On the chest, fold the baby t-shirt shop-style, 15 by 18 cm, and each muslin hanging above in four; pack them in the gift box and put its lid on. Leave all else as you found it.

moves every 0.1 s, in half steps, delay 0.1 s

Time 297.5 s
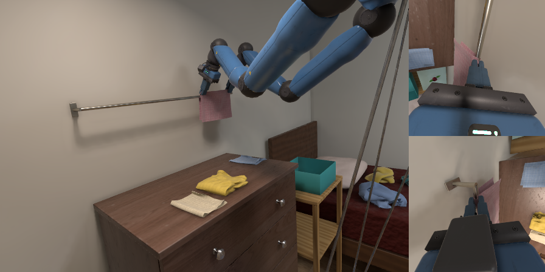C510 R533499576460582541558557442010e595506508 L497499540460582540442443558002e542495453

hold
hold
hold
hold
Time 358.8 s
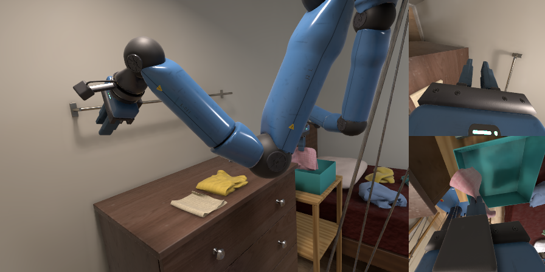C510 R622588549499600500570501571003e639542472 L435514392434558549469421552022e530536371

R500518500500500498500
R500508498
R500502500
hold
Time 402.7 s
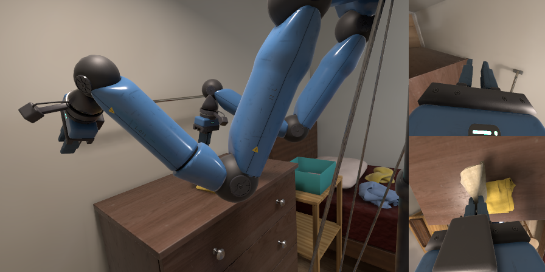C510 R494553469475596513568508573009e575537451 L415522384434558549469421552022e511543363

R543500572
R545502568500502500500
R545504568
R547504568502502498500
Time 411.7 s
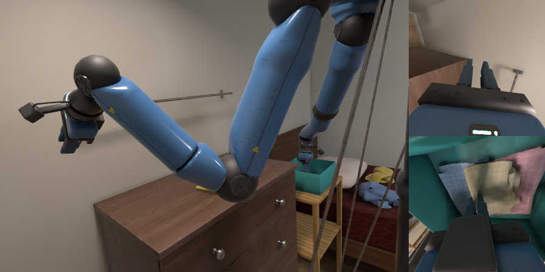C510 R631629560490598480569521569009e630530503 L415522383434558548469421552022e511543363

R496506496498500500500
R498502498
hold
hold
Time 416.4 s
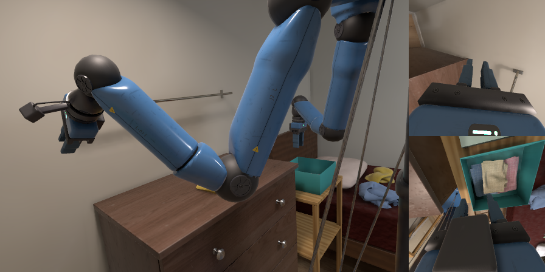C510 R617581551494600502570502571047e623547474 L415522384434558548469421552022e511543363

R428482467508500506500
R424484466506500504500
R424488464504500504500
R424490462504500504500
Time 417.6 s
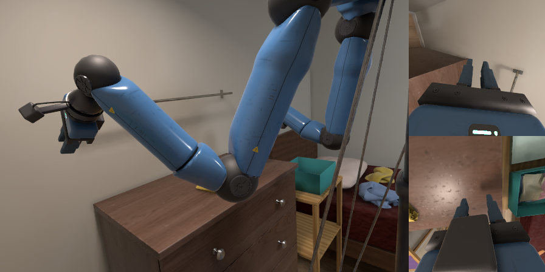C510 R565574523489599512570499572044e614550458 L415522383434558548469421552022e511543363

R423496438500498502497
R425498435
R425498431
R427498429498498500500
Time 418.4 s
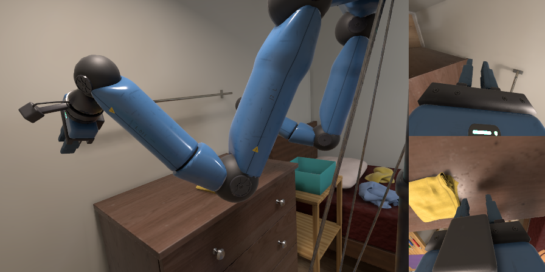C510 R531573493490599512569498572041e603549454 L415522383434558548469421552022e511543363

R431500433496498498500
R435498437496500498500
R441498443498500496500
R445500447498498496500
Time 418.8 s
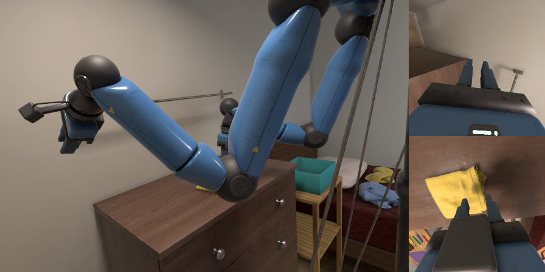C510 R516573478493599510569498573041e592545453 L415522383434558548469421552022e511543363

R452504450498498494500
R456508454498498494500
R460512456496498492500
R462514456496500490500
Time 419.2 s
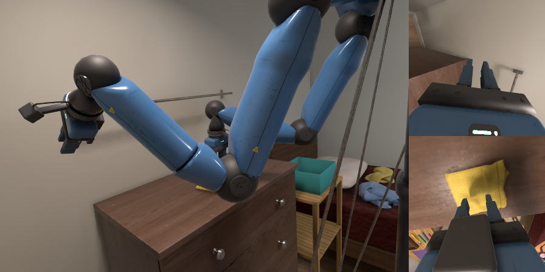C510 R505574467497600509568495574041e582541451 L415522383434558548469421552022e511543363

R466516460498500492500
R472514465500498492500
R481510475500498494500
R487508485498500496500
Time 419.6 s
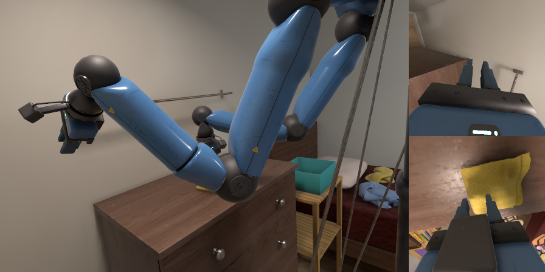C510 R498578458505600507567492574041e573536448 L415522383434558548469421552022e511543363

R496504492
hold
hold
R500500500
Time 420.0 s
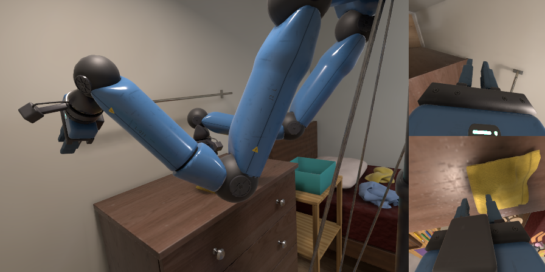C510 R496579455507600506566491574041e571534447 L415522383434558548469421552022e511543363

R500502500
R502512504502498500500
R506522506
R508528506502498500500
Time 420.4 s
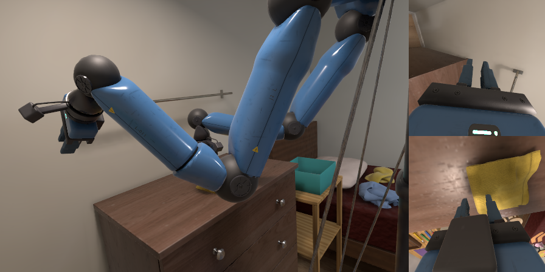C510 R496580456507600507566491575041e571535447 L415522383434558549469421552022e511543363

R508530508502498500500
R504528504
R502522500
R500518500
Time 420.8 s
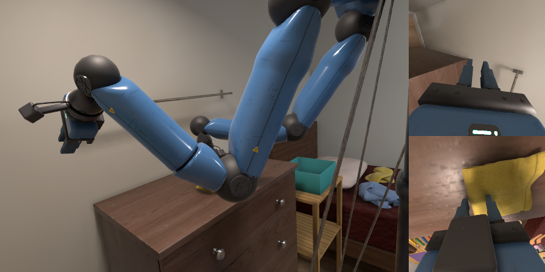C510 R497586457507599508565490575041e573536448 L415522383434558548469421552022e511543363

R500516500
R500514500
R500512500500500500497
R500512500500500500509
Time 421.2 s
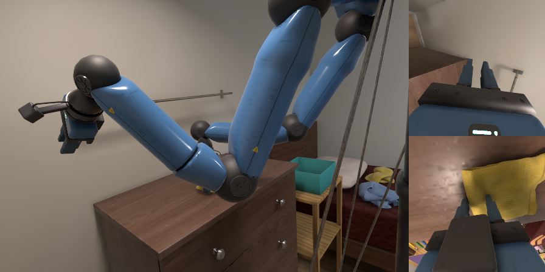C510 R497590457507599508565490575041e573536448 L415522383434558549469421552022e511543363

R502512500500500500504
R502512502
R502512502498498500492
R504512502
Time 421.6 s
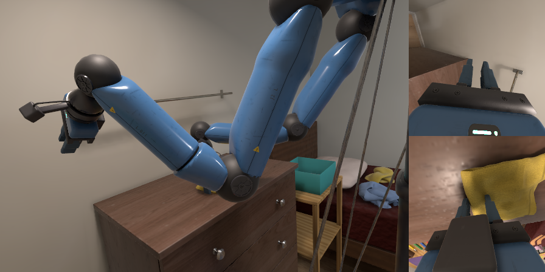C510 R498590457507599509565488575035e573536447 L416522383434558549469421552022e511543363

R504512502498500500496
R504512504
R504512504500500500494
R504512504500500498500
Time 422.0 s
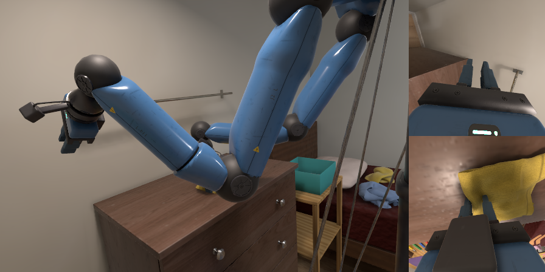C510 R498590458508599509565488575027e573536448 L415522383434558549469421552022e511543363

R504514504500500498495
R506514506500500498500
R506514504502500498495
R506514506
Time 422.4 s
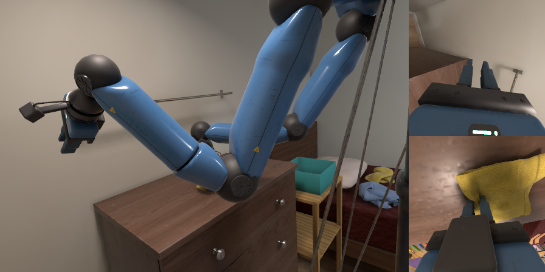C510 R499590459509599510565486575018e573536448 L415522383434558549469421552022e511543363

R506514504502500498495
R506514506502500496500
R506514506502500496497
R506514506504500496500
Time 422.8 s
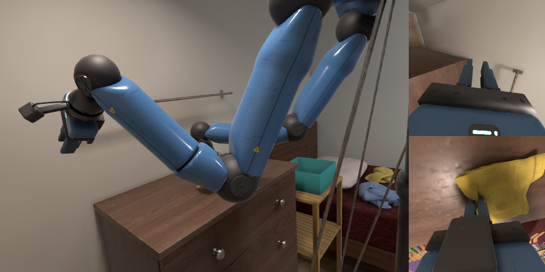C510 R499590459511599513564483575010e573536447 L415522383434558549469421552022e511543363

R508514506504500496500
R508514506504500494500
R506514506504500494500
hold
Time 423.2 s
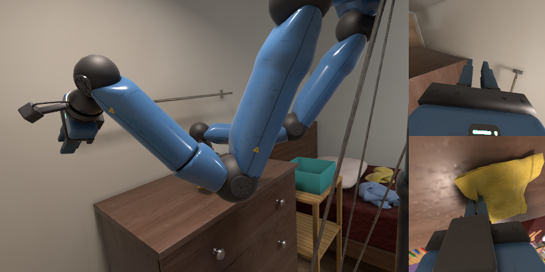C510 R500590460513598516564479574008e571535447 L415522383434558549469421552022e511543363

R506514504
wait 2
R506512504
R506508504
R506506506
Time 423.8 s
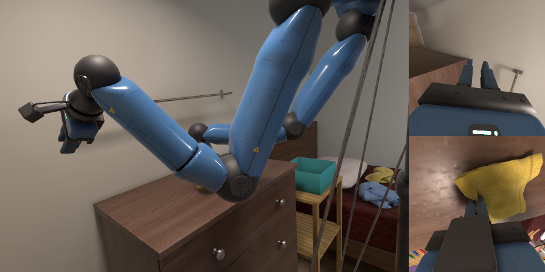C510 R500590460514598517563478574008e571535447 L415522383434558549469421552022e511543363

R506500506
R504496504
R502492502
R502486502
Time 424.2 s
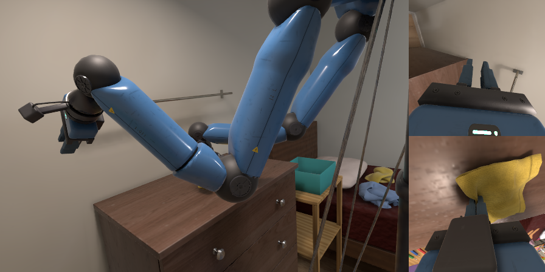C510 R500590460515597517563478574006e571535447 L415522383434558549469421552022e511544363

R502484502
R502482500
R502480500500500502500
R502476502498500506500
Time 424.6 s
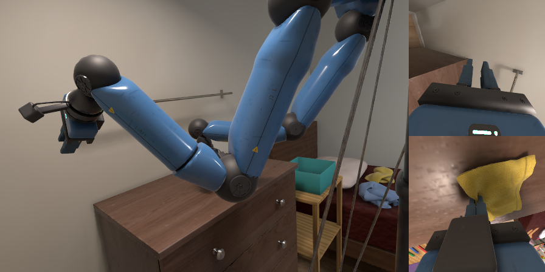C510 R500586461515597517563478574006e572535447 L415522383434558549469421552022e511543363

R502472504498500508500
R504470504498500508500
R504468504498500510500
R504470504496498510500
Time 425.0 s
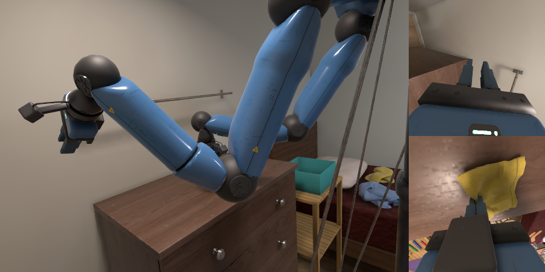C510 R501580461509598516565482574006e574537447 L415522383434558549469421552022e511543363

R504472502496498510500
R502474502498500510500
R502478504498500508500
R502484502498500506500
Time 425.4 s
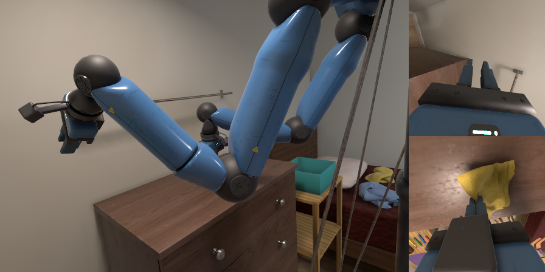C510 R502574462501599514565489575006e577539448 L415522383434558549469421552022e511543363

R500490502498500504500
hold
R500498500
hold
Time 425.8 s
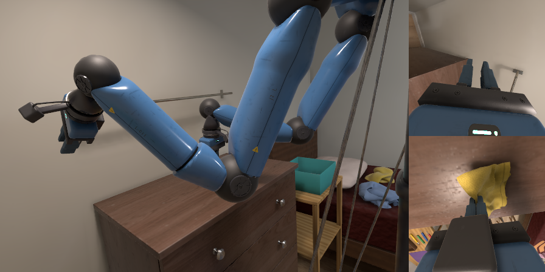C510 R502571462498599512565492575006e578539448 L415522383434558548469421552022e511543363

hold
R500490502498500506500
R500482504499500512500
R500478504497498516500
R500474506497498516500
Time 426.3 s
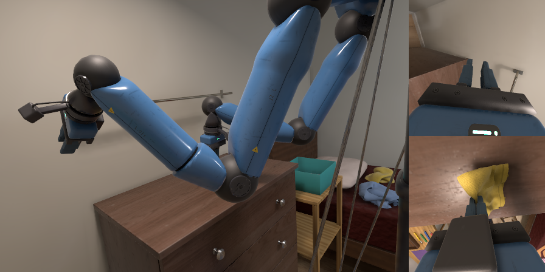C510 R502569463492599511565497576006e580540449 L415522383434558549469421552022e511543363

R500470508497500516500
R498470508497500514500
R496468508499498512500
R496466508499498512500
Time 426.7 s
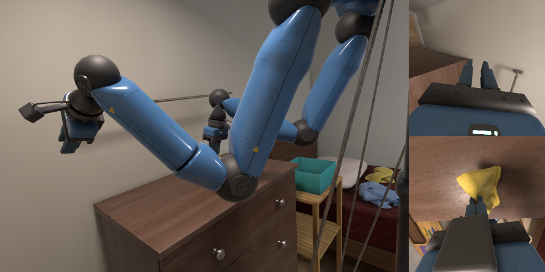C510 R501562464480598509565507576006e583542450 L415522383434558549469421552022e511543363

R496466508497500512500
R496466510496500510500
R496468510498500508500
R497474512498500508500
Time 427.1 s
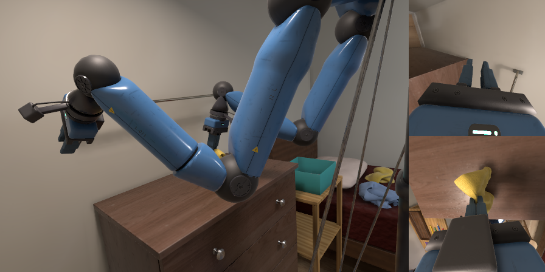C510 R500555466472596506563514576006e583542451 L415522383434558549469421552022e511543363

R497482514500500506500
R497488514500500504500
R497494518
R501498526
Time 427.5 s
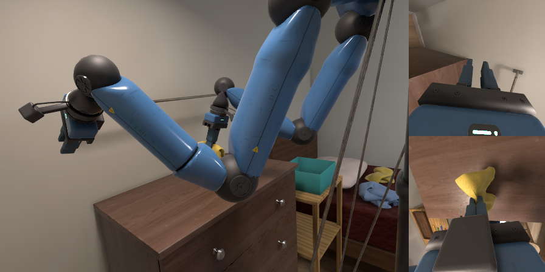C510 R500551470468595506563516576006e583541453 L415522383434558549469421552022e511543363

R504498536502500500500
R506500544504502500500
R510500552
R513500557504502498500
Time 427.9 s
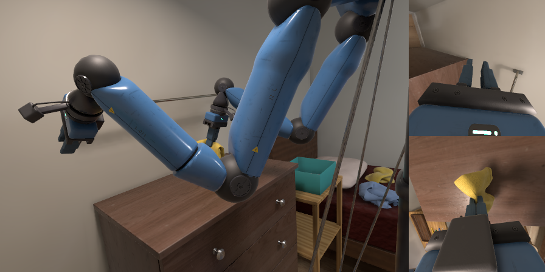C510 R500551478468594508563515576006e583541455 L415522383434558549469421552022e511543363

R515498561504502498500
R517498563504504498500
R521498565504504498500
R523500565504502496500
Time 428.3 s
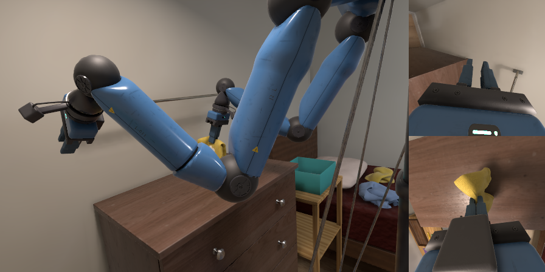C510 R504551492470595511565512575006e583540460 L415522383434558549469421552022e511543363

R525500563504502496500
R527500561
R531498563504504498500
R537498566504504496500
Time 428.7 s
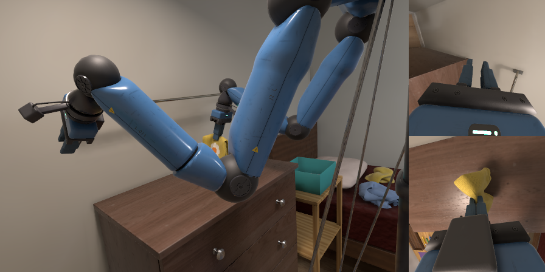C510 R509551506472595513566509574006e584540466 L415522383434558549469421552022e511543363

R543500572504502494500
R550500578504504494500
R554500580504504494500
R554500578504504494500
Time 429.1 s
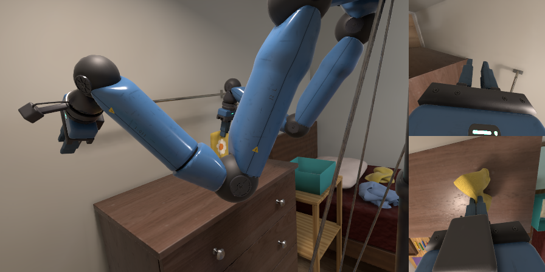C510 R519551523477596516569505573006e586539472 L415522383434558549469421552022e511543363

R547500568
R541500558502502496500
R530500543502502496500
R521498527502502496500
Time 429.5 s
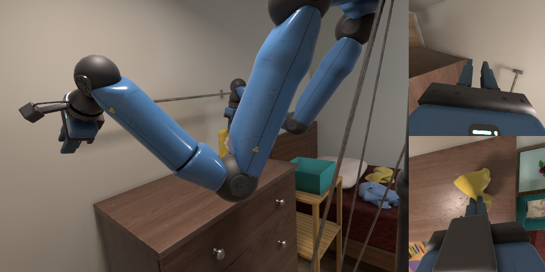C510 R529551537480596518570501571006e589537478 L415522384434558549469421552022e511543363

R511498512
hold
R500500500
hold
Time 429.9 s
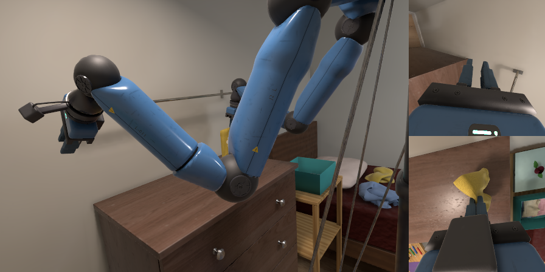C510 R531551540481596519570500571006e589537480 L415522383434558548469421552022e511543363

hold
hold
hold
hold
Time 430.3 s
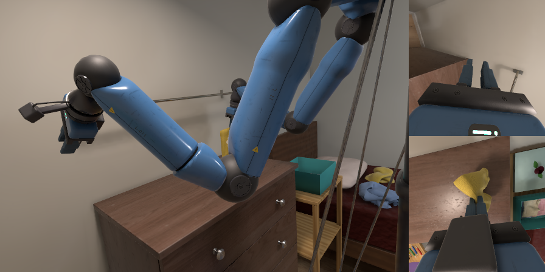C510 R531551540482596519570500571006e589537480 L415522384434558548469421552022e511543363

hold
hold
hold
hold
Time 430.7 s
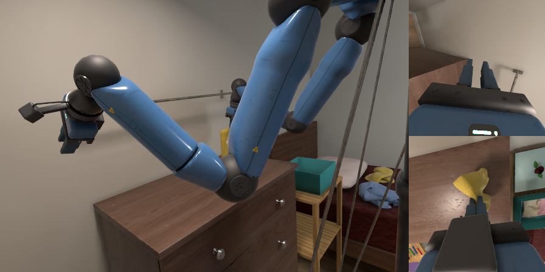C510 R531551540482596519570500571006e589537480 L415522383434558548469421552022e511543363

hold
hold
hold
hold
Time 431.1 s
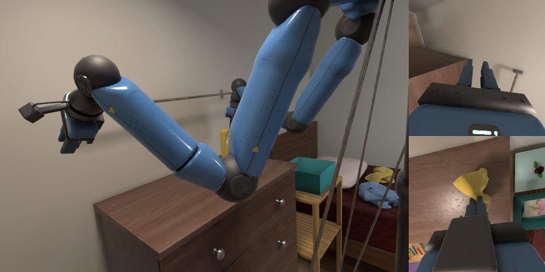C510 R531551540481596519570500571006e589537480 L415522383434558548469421552022e511543363

R514498509502500500500
R531498521504500500500
R545500530504500500500
R556500535504500498500
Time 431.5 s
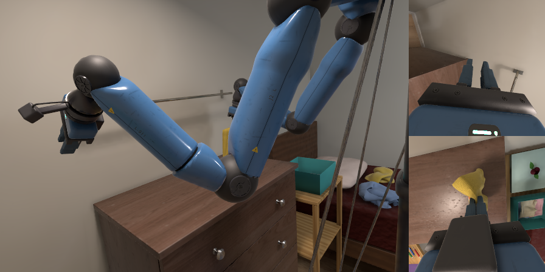C510 R535551543482596520570498571006e591537481 L415522383434558549469421552022e511543363

R564500539506502498500
R570500541506502498500
R574500541506500498500
R576500538506500498500
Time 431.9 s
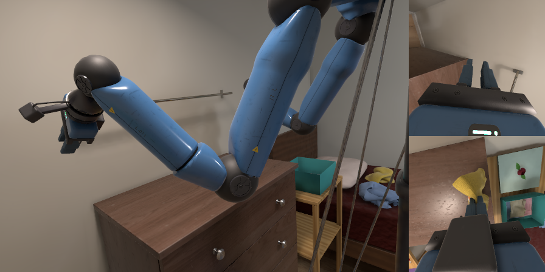C510 R549552552483596524571495570006e597539482 L415522384434558549469421552022e511543363

R576500536506502498500
R574500535506502496500
R567500527
R563500519502500498500
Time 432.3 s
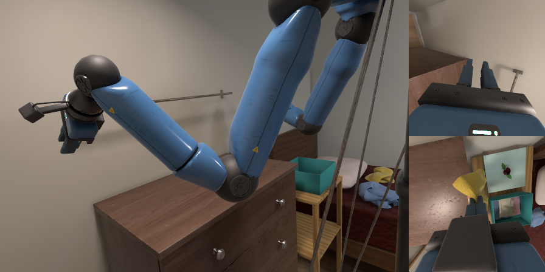C510 R566552560485595528571491570006e603540484 L415522383434558549469421552022e511543363

R561502511502500498500
R558504505502500498500
R560506499502502498500
R564510495500502496500
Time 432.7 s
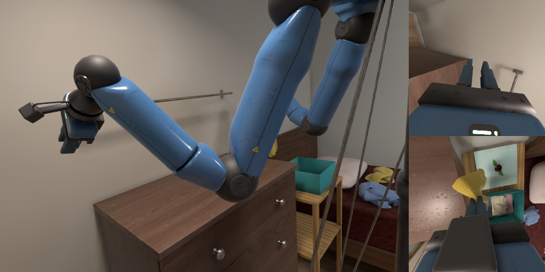C510 R579552563486595529571489570006e609542483 L415522384434558549469421552022e511543363

R568514491
R567516487500500496500
R567518485498500494500
R567520483
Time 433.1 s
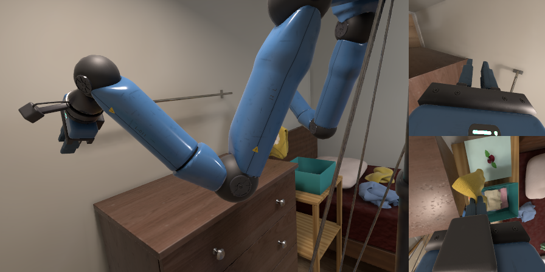C510 R594556560489595529571487569006e615544479 L415522383434558549469421552022e511543363

R563520481498502496500
R559522479498502494500
R553524481498500494500
R547524482496500496500
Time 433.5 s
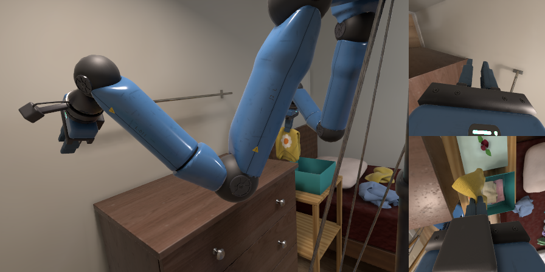C510 R608561557492596527571486569006e620547474 L415522383434558549469421552022e511543363

R539524482496500496500
R531522487496500494500
R523522487496502494500
R517524487494502496500
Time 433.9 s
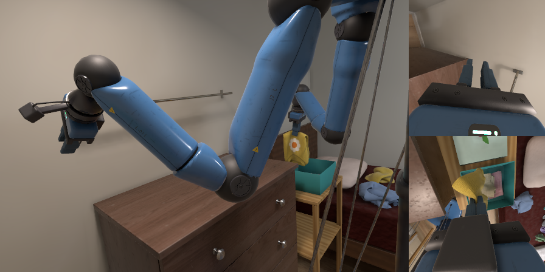C510 R616566553495597524570486570006e622548470 L415522383434558549469421552022e511543363

R516526489490500496500
R514526491488500497500
R512528491488500499500
R510528492488500499500
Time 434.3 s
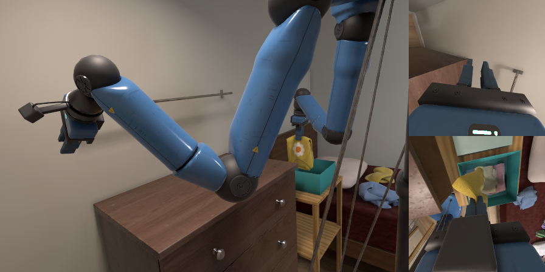C510 R619572551498599517571490570006e623548469 L415522383434558549469421552022e511543363

R508528494490500498500
R506528496490500498500
R504530498490500498500
R502534498490500498500
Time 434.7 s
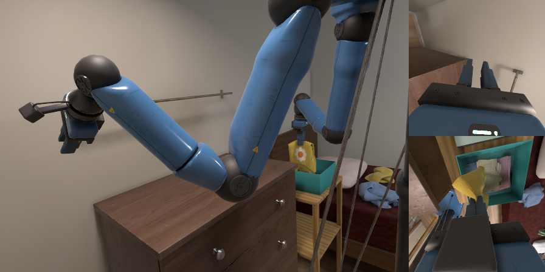C510 R621579550499600508570495571006e623548470 L415522383434558549469421552022e511543363

R500536498492500498500
R498534498492500498500
R500526498494500498500
R500518498496500498500
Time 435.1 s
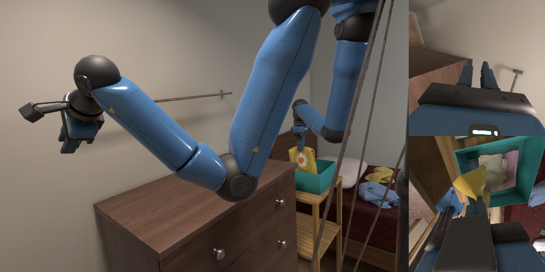C510 R621587549500600501570499571006e623548471 L415522384434558548469421552022e511543363

hold
hold
hold
R500500500
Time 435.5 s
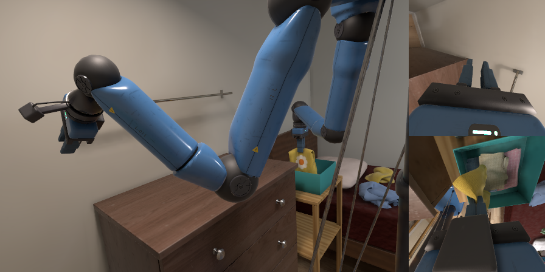C510 R621588549501600500570499571006e623548471 L415522383434558548469421552022e511543363

hold
hold
hold
hold
hold
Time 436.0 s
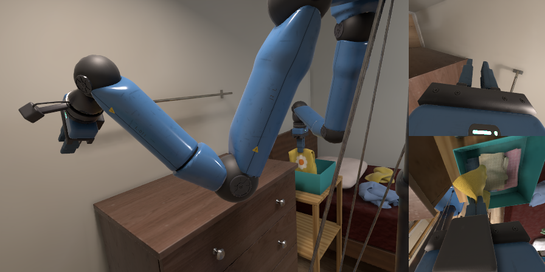C510 R621588549501600500570499571006e623548471 L415522383434558548469421552022e511543363

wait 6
R496508496
R494516492
R492524490
R490526490
